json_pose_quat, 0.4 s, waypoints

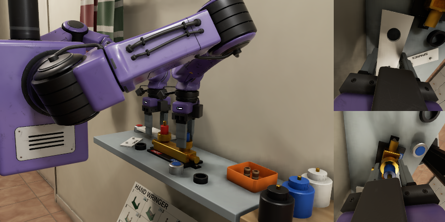R 463 -54 65, 0 0 -100, -87 -50 0, 43. L 512 182 36, 0 0 -100, -100 -7 0, 55. Base. Camera -95 -771 347, 55 81 -21, 83 -56 3
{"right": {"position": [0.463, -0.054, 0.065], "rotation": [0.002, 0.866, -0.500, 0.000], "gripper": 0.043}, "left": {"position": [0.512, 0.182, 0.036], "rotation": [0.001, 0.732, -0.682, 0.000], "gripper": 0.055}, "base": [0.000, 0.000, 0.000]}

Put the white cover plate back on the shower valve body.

{"right": {"position": [0.463, -0.055, 0.065], "rotation": [0.002, 0.976, -0.218, 0.001], "gripper": 0.055}, "left": {"position": [0.512, 0.182, 0.037], "rotation": [0.000, 0.732, -0.682, 0.000], "gripper": 0.045}}
